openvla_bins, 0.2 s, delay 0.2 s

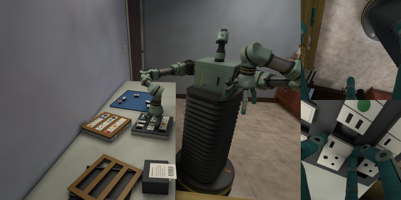R 32 158 1074, -2 89 46, 97 13 -22, 28, tips 0 -49 147, 6 7 144, -6 7 144. L 433 18 799, 1 90 43, -70 -30 65, 142, tips 0 82 147, 71 -41 147, -71 -41 147. Base. Camera 658, -1 -90 -43

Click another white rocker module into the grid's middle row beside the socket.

128 128 128 128 128 128 93 128 130 128 129 127 128 127 127 128 128 128 128 128 128 128 255 128 128 128 128 128 128 128 128 128 128 128 128
